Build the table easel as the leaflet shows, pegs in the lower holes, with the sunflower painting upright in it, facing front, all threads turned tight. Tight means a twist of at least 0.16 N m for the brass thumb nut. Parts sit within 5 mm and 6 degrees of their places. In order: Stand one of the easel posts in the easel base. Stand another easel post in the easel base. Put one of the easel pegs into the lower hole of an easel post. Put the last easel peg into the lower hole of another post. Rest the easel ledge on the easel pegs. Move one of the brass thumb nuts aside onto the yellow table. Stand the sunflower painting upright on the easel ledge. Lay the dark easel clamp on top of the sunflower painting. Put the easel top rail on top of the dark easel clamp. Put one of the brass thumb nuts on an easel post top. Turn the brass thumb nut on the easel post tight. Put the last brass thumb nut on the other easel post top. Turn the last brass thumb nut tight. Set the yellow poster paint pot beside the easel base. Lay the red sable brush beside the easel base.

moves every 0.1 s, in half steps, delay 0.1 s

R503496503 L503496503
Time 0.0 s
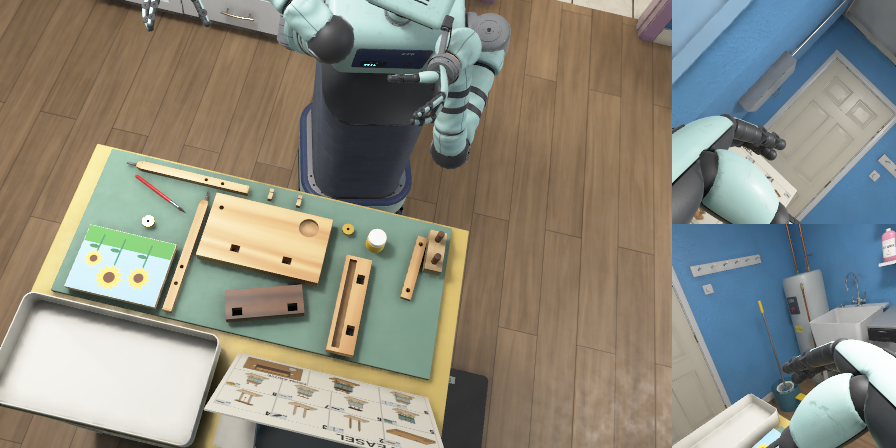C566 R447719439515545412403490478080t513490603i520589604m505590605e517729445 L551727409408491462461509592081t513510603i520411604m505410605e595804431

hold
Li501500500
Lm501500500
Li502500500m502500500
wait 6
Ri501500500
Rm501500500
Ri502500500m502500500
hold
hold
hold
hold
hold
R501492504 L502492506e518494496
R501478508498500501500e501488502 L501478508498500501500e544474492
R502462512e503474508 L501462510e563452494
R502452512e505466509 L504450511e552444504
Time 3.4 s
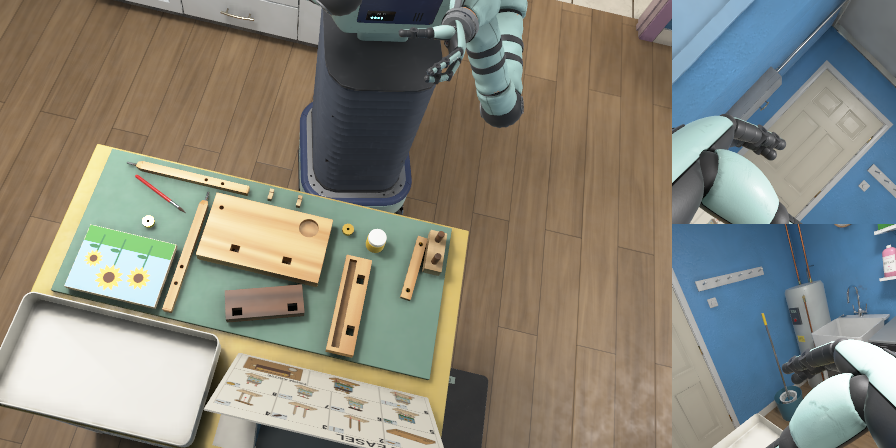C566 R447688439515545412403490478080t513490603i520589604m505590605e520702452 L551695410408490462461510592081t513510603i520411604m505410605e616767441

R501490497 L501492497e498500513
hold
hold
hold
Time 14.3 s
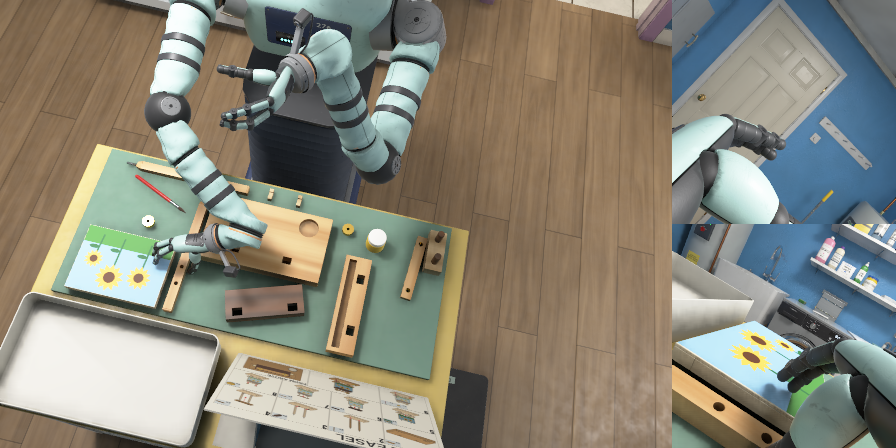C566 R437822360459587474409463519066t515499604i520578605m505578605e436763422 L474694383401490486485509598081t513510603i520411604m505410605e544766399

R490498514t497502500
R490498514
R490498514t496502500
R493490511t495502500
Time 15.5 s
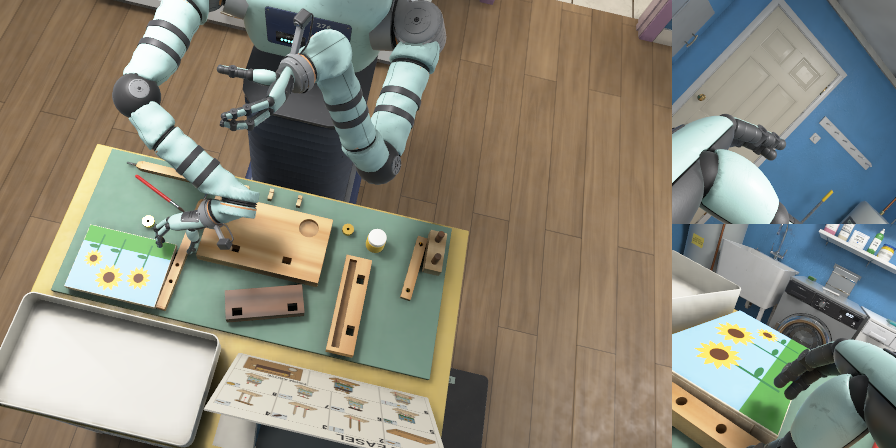C566 R440816372480591463403487521047t513507604i520568605m505567605e419754426 L474694383401490486485509598081t513510603i520411604m505410605e544766399

R513496539490500473500t500505500i500497500
R509498523496500484500t500505500
Rt500509499i500494499m500495499
Rt500501500i500499500m500501500
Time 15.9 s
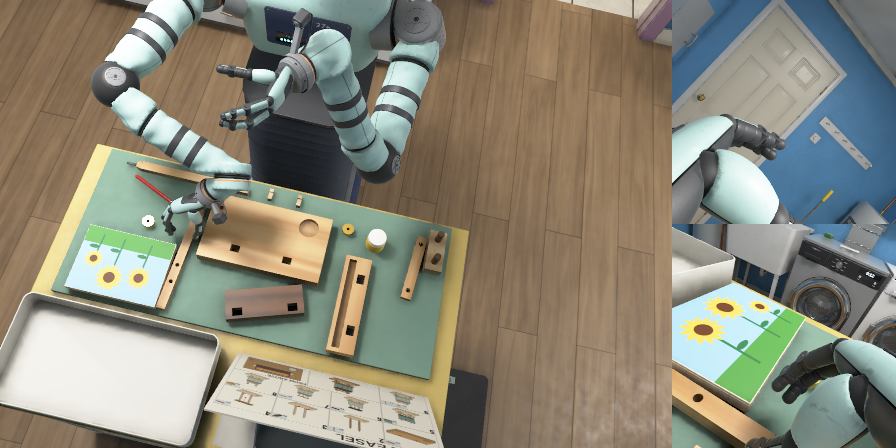C566 R442816377491591459402500521039t513513604i520565605m505564605e413753429 L474694383401490486485509598081t513510603i520411604m505410605e545767399

R502496502t500501500m500501500
R502498502500500498500t500498500
R500510498497504492500t500499500
R497522496496508486500i500501500
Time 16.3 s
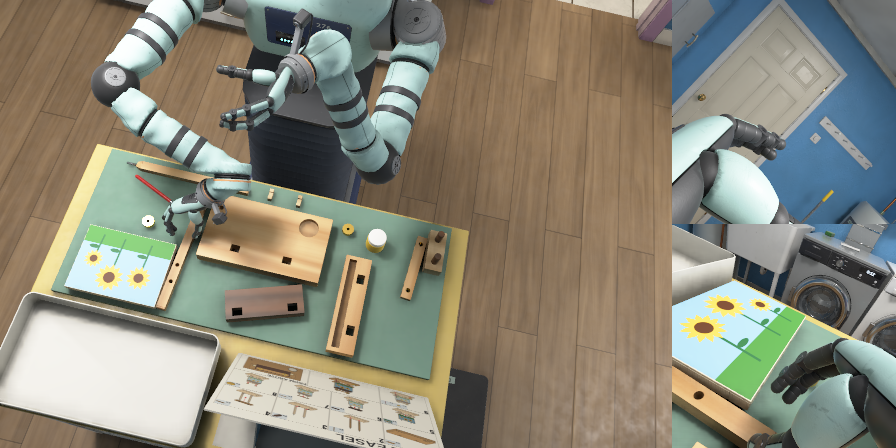C566 R442817376492591459402501522037t513515604i520564605m505564605e413755430 L474694383401490486485509598081t513510603i520411604m505410605e544766399

R497524496498506488500
R499522496499502492500t500502500i500497500m500498500
R502520498t500508500i500491500m500492500
R502518498498500500500t500512500i500488500m500488500
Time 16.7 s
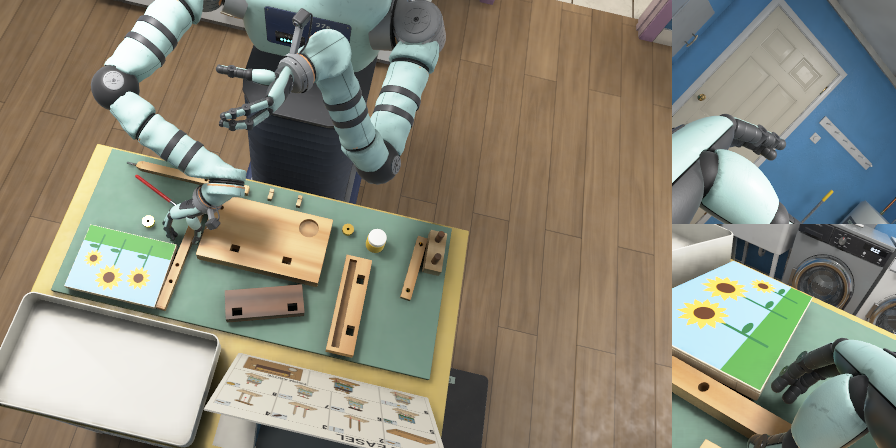C566 R442823375497591458404509525033t513516604i520561606m505562605e412759431 L474694383401491486485509598081t513510603i520411604m505410605e544766399

R504508499499500506500t500511500i500492500m500489500
R504502501501500510500t500503500i500494499m500495500
R506502499503500510500t500499500i500499500m499500500
R508502499503500510500t500506498i499495499m500497499
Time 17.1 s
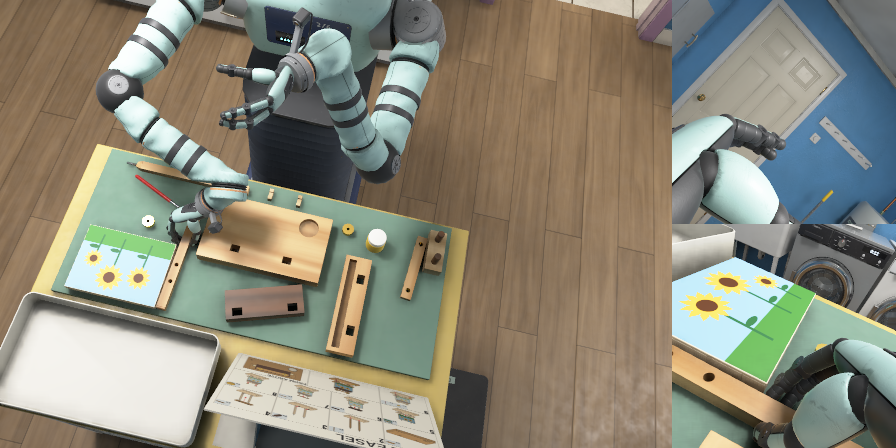C566 R442825375492591459403503526019t513523604i520554605m505555605e415760429 L474694384401490486485510598081t513510603i520411604m505410605e544767399

Rt501515495i499492497m500493497
Rt502520493i498489496m500490496
R502500502
Ri498488496m499491497
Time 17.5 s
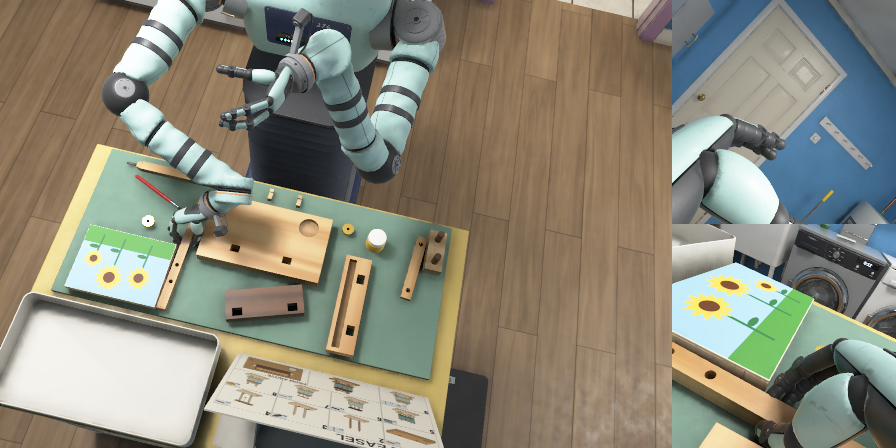C566 R442825374490591459403500525015t513526603i519553605m506554604e417760428 L474694383401490486485509598081t513510603i520411604m505410605e545767399

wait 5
R502498502
R502488502
R502474502
R500468502t501515495i499490497m499493497
R503470504t501512497i499492498m500495498
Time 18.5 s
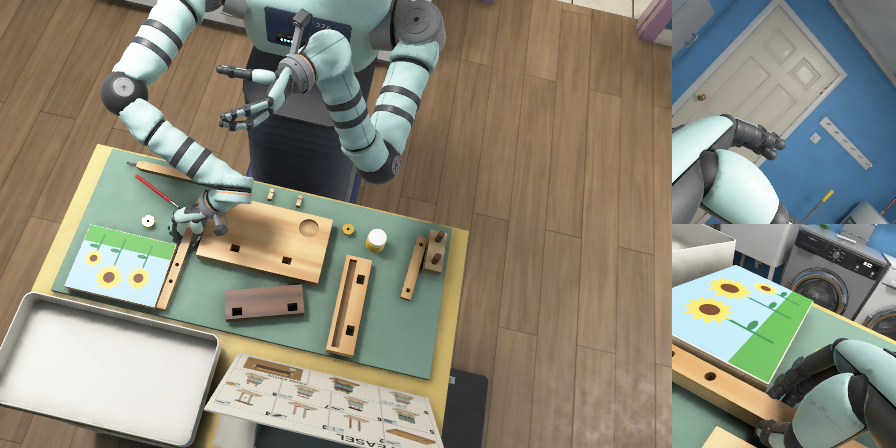C566 R442822374490591459403500525015t513526604i519553605m505553604e416757428 L474694383401490486485509598081t513510603i520411604m505410605e545766399

R503480504t501514496i499491497m500493498
R500490502t502516494i499489496m500493497
Rt502519493m499492497
hold
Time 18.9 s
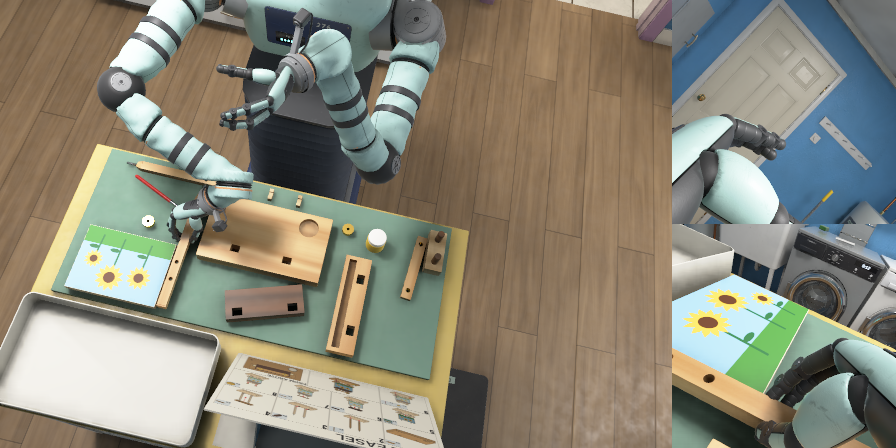C566 R442819374490591459403500525015t513525604i520552605m506553604e416756428 L474694383401490486485509598081t513510603i520411604m505410605e544766399

R502494502500502500500
R506480501497512492500
R512464500494522485500
R514456498493528481500
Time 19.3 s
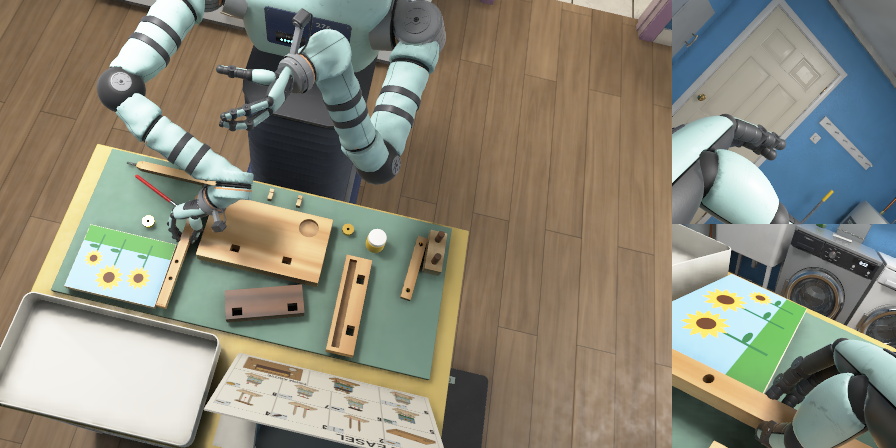C566 R443817374491591459405505531014t512525604i520552605m505553604e416753428 L474694383401490486485509598081t513510603i520411604m505410605e544766399

R516456498493528479500
R516456498493528477500
R514456498493530479500
R514456498491530479500
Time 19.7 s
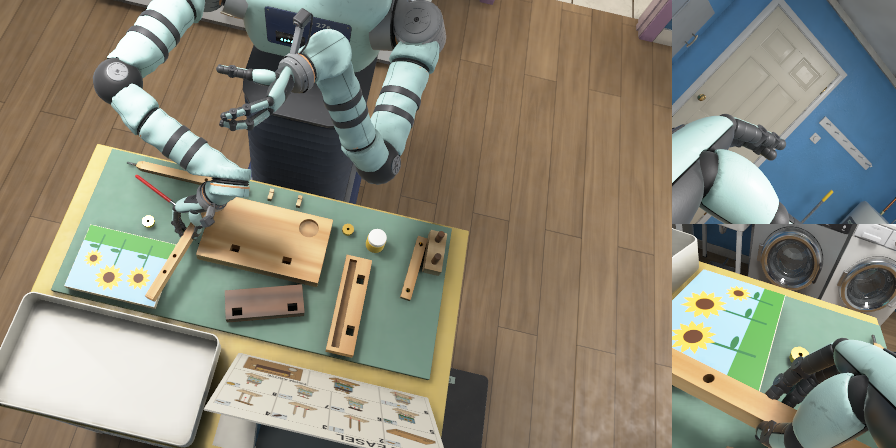C566 R447808373496589455416522550014t512525604i520552605m505553604e416746427 L474694383401490486485509598081t513510603i520411604m505410605e544766399

R514456498491528479500
R516456498493528479500
R516458498493528479500
R514462498493528479500
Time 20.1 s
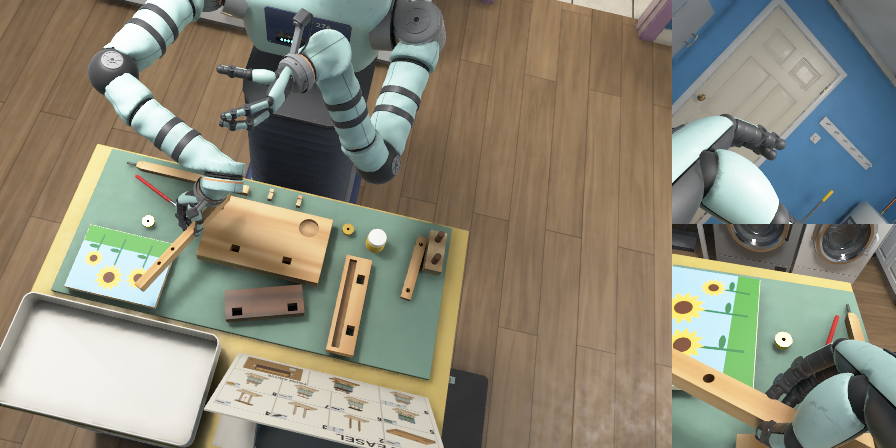C566 R450798372500586449437540567014t512525604i520552605m505553604e415740428 L474694383401490486485509598081t513510603i520411604m505410605e544766399

R514462498493528479500
R516462500493528479500
R516466500493530479500
R516466498493530479500
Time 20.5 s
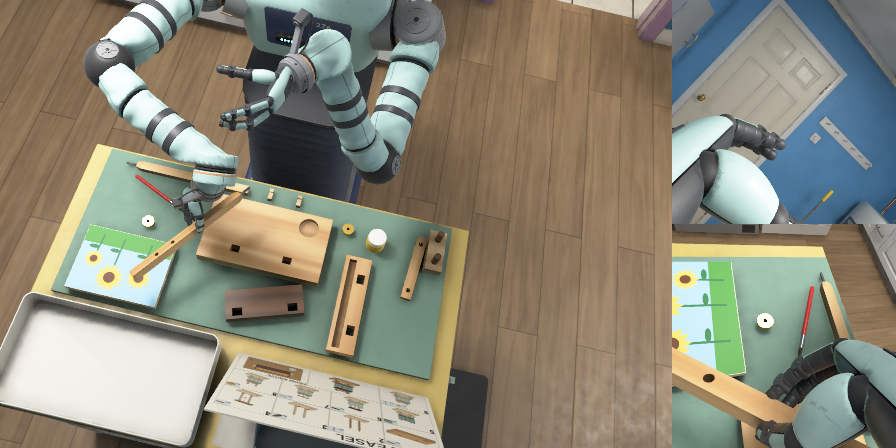C566 R453791371502583445457551575014t512525604i520552605m505553604e414736429 L474694383401490486485509598081t513510603i520411604m505410605e544766399

R514468498493528479500
R514470498491528477500
R516472500491528477500
R516474500493528479500
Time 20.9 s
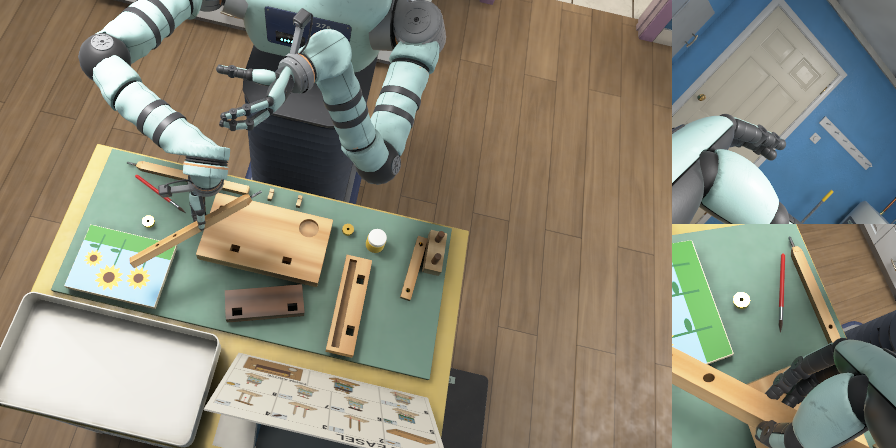C566 R456785370502579439484561578014t512525604i520552605m505553605e412734431 L474694383401490486485509598081t513510603i520411604m505410605e544766399

R516476498493528479500
R516476498493528479500
R516478500493528479500
R516480500493528479500
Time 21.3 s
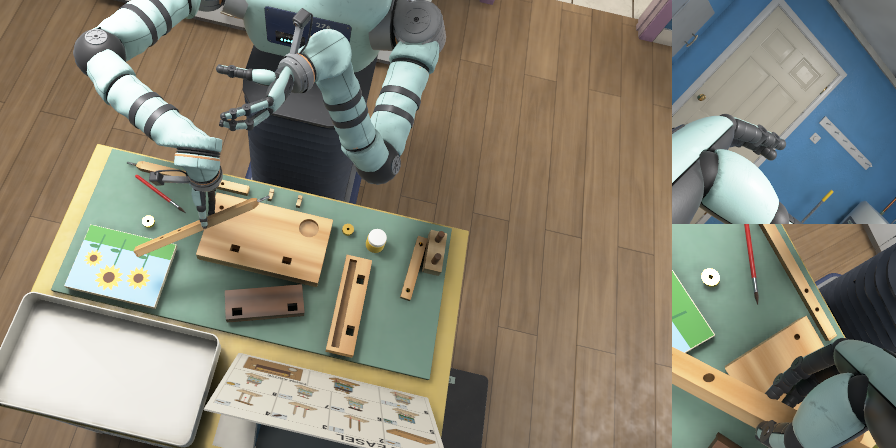C566 R459780369501575434511565575014t512525604i520552605m505553605e410734432 L474694383401490486485509598081t513510603i520411604m505410605e544766399

R516480498493528479500
R516482498491528479500
R516484498491530477500t504519493i498489496
R516486498493530477500
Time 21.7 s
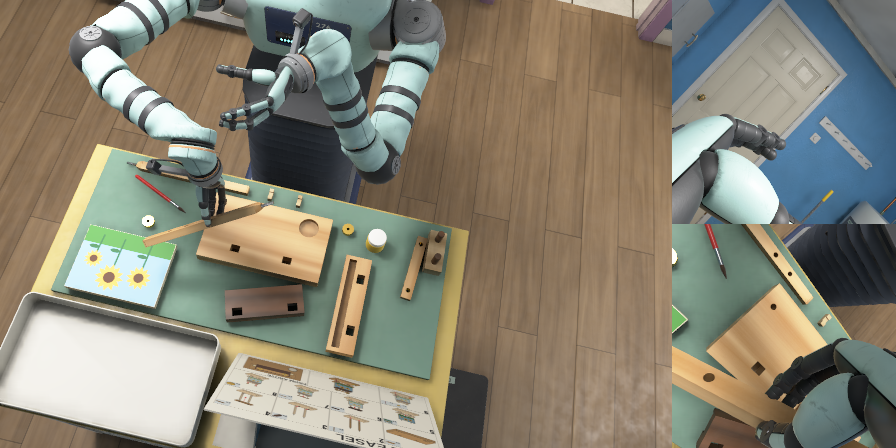C566 R462776368498571430537566565014t512525604i520552605m505553605e407734434 L474694383401490486485509598081t513510603i520411604m505410605e544766399

R518488500493528479500
R516488500491528479500
R516490498491528479500
R518492498493528479500
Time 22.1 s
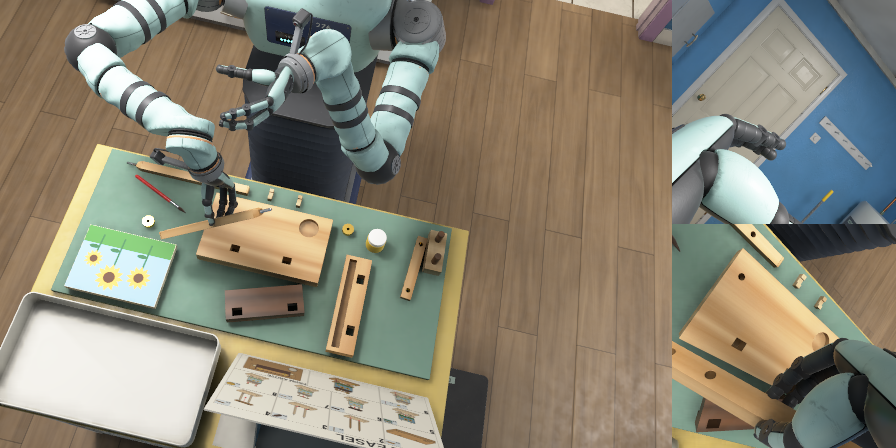C566 R466774367493568427561561550014t514525604i520552605m505553604e405736436 L474694383401490486485509598081t513510603i520411604m505410605e544766399

R518492498493528479500
R516494498493528479500
R516496500491528477500t501519493m500492497
R518498500491528477500
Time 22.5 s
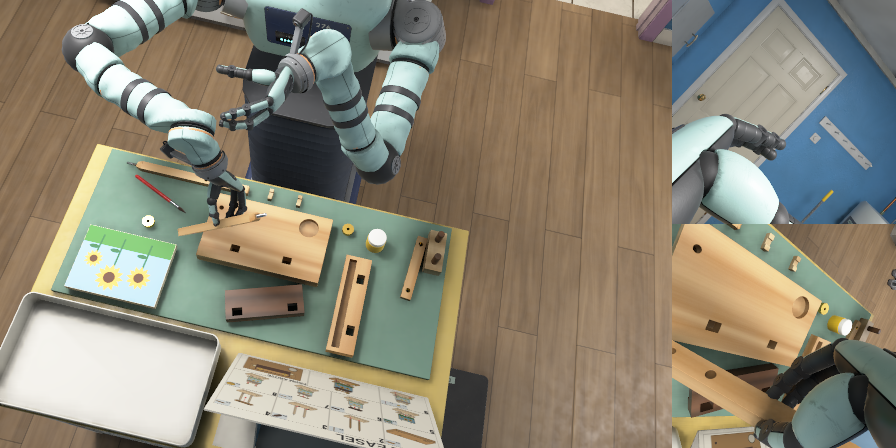C566 R469773366488565425580552532014t514525604i520552605m505553604e403738437 L474694383401490486485509598081t513510603i520411604m505410605e544766399

R518500498493528479500
R518500498493528479500
R518502500491528479500
R518502500491528479500
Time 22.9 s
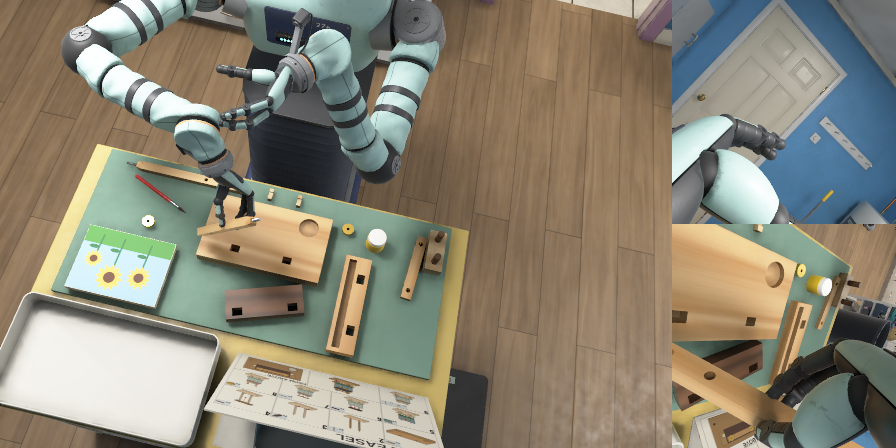C566 R473774365481563424593537507014t513525604i520552605m505553605e402740437 L474694383401490486485509598081t513510603i520411604m505410605e544766399

R518500498493528479500
R516502498493530479500
R516506498493528479500
R514514500494518485500
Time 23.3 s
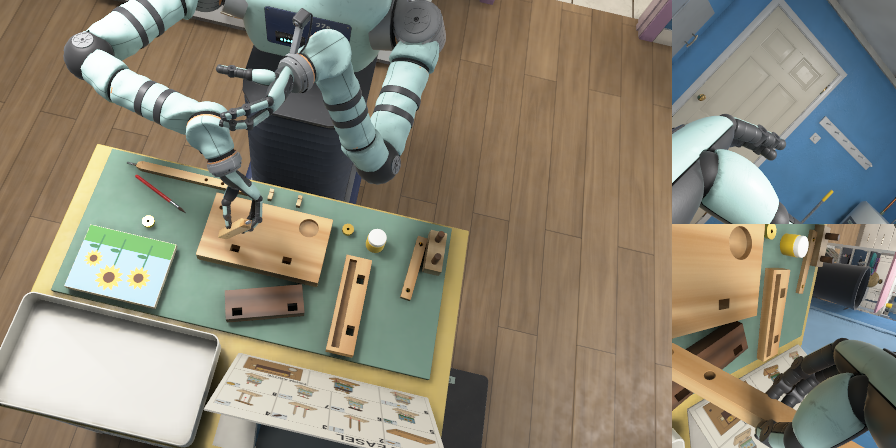C566 R475775364475562426596523487014t513525604i520552605m505553605e403744436 L474694383401490486485509598081t513510603i520411604m505410605e544766399

R508520501497510492500
R502514502
hold
R503496504498500500500
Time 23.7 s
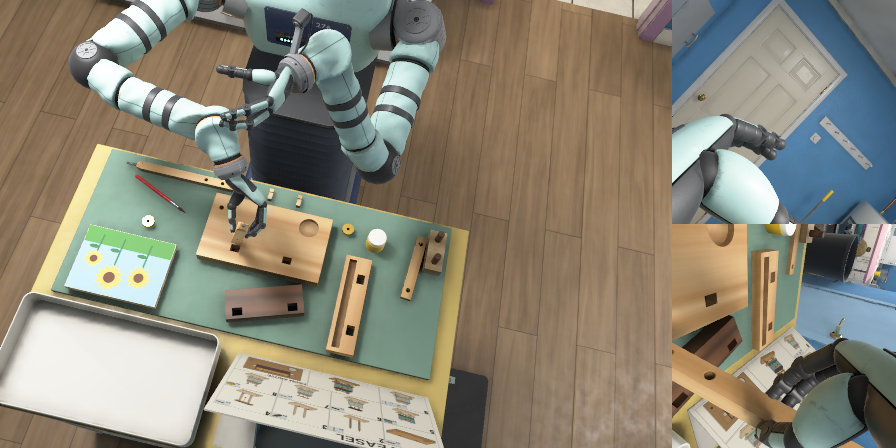C566 R477779363473562426596517479014t513525604i520552605m505553605e403748436 L474694383401490486485509598081t513510603i520411604m505410605e544766399

hold
hold
R500504498494496501500
R499510494490494501500
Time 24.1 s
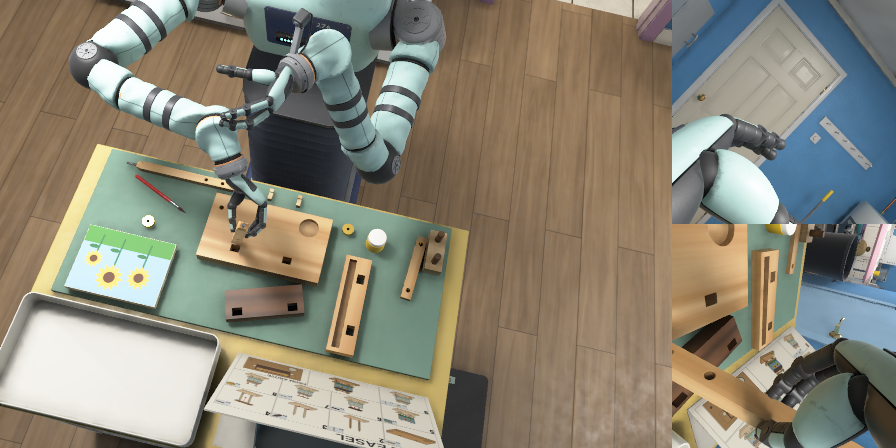C566 R477779363474561426596517480014t513525604i520552605m505553605e403749436 L474694383401490486485509598081t513510603i520411604m505410605e544766399

R501508494492496501500
R505502493
R507500495
R506498499498500500500
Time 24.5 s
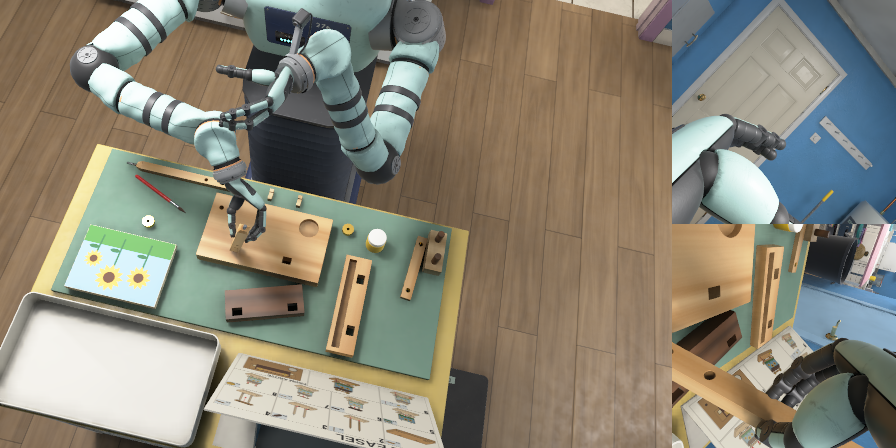C566 R477781361475558422597517481014t513525604i520552605m505553605e404751436 L474694383401490486485509598081t513510603i520411604m505410605e544766399

R499498508493500495500
R491498519486500490500
R483500526482500488500
R484500528482500488500
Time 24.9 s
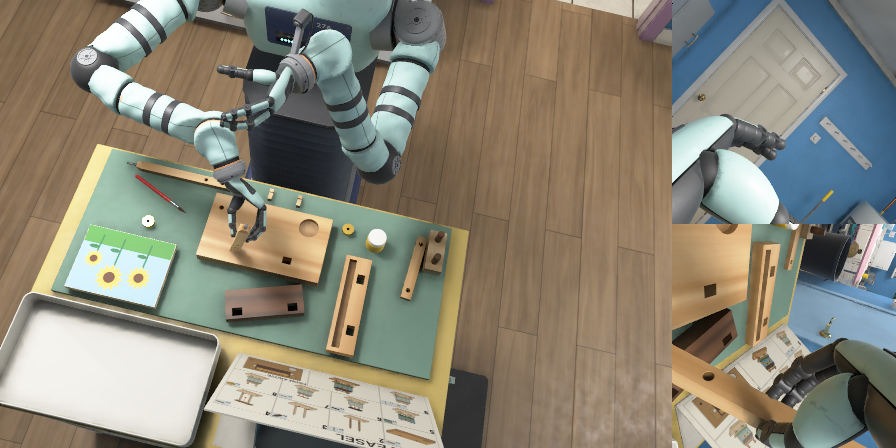C566 R475781364478552417598509480014t512525604i520552605m505553605e399756440 L474694383401490486485509598081t513510603i520411604m505410605e545766399

R485500526482500488500
R487502524483500490500
R491504519487500492500
R492506515491500495500
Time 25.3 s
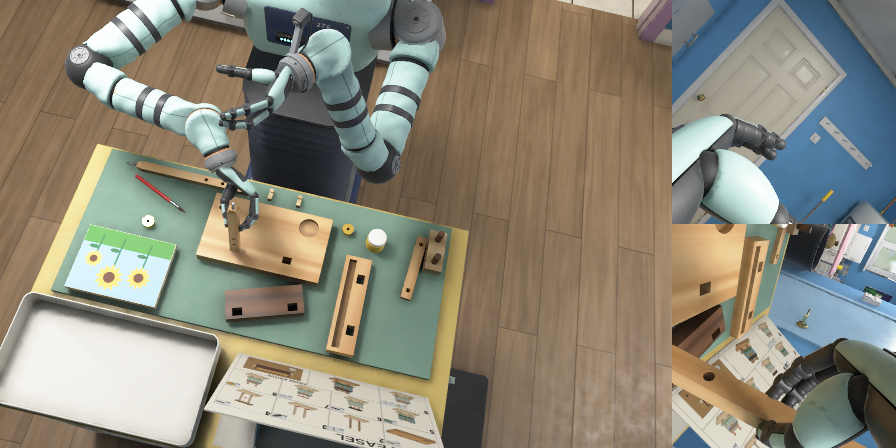C566 R473781368482544412598500480014t512526604i520552605m505553605e394764447 L474694383401490486485509598081t513510603i520411604m505410605e545767399

hold
hold
hold
R502498502
R502498502t503518494m500491496
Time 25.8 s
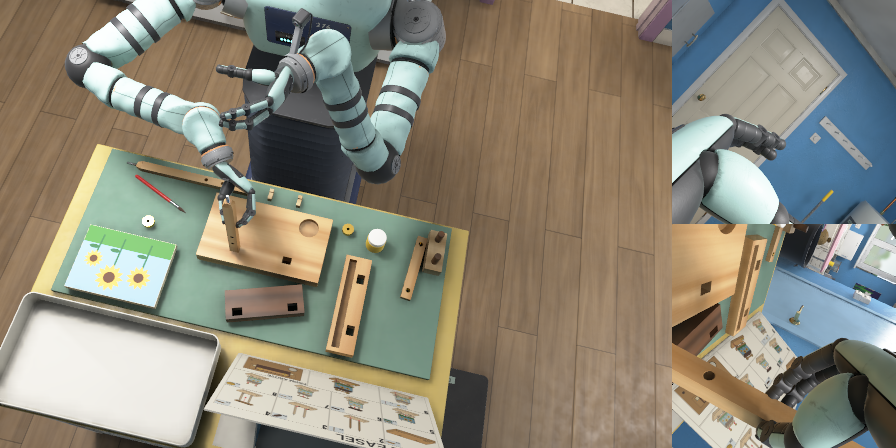C566 R472782370482542411598498480014t512525604i520552605m505553605e394766449 L474694383401490486485509598081t513510603i520411604m505410605e545767399

R502500500
hold
hold
R501508504498500498500
R499518506495500497500
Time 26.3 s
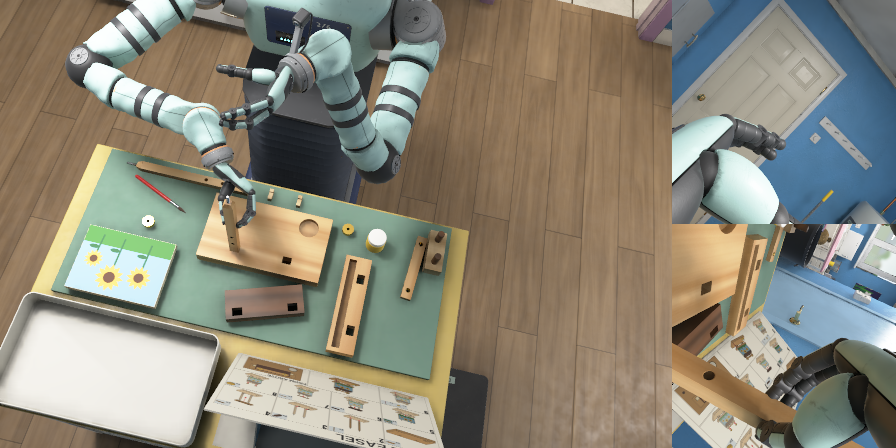C566 R472782369482542411598498480014t512525604i520552605m506553605e394767449 L474694383401490486485509598081t513510603i520411604m505410605e545767399

R497522508495498497500
R495522507496498499500
R497512505
Rt503514496i498492498m499493497
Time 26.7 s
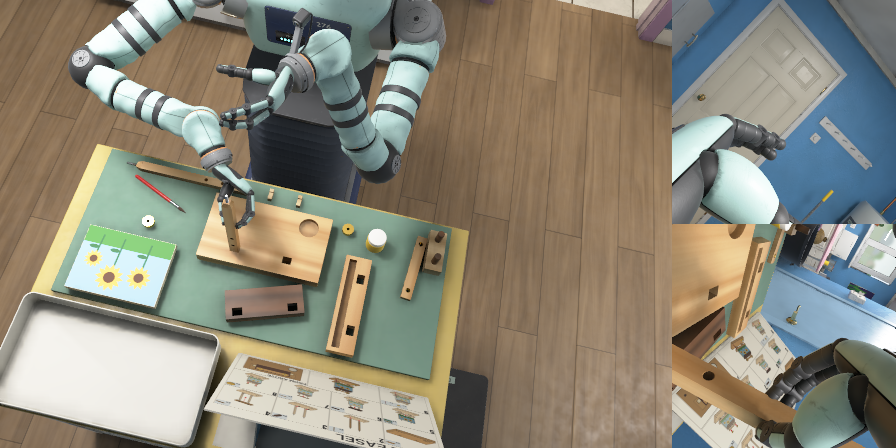C566 R471786371484539409598496481014t512525604i520552605m506553605e393772452 L474694383401491486485509598081t513510603i520411604m505410605e545767399

R502502500500500500500t502505499i500497499m500498499
Rt501500500i500501500m500501500
Rt501499500
Rt501498500i500502500m500502500
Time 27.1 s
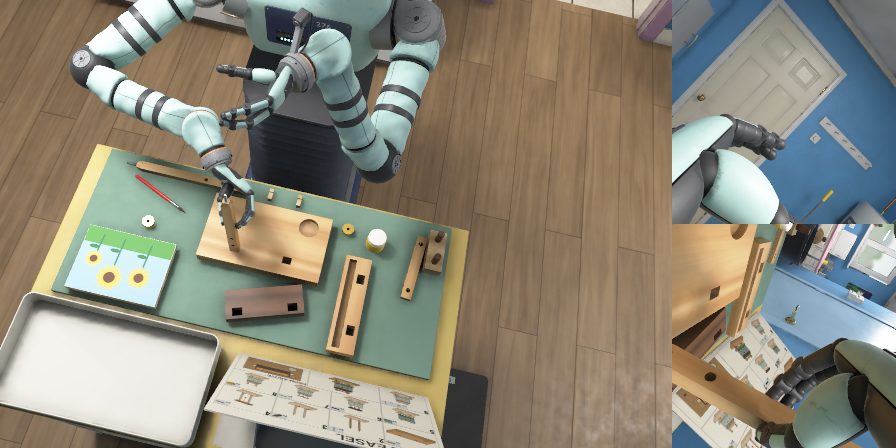C566 R471787371484539409598495481017t512524604i520553605m506554605e393772452 L474694383401490486485509598081t513510603i520411604m505410605e545767399

Rt501498500i500502500m500503500
Rt500495500i500507500m500506500
Rt500493500i500508500m500507500
Rt500495500
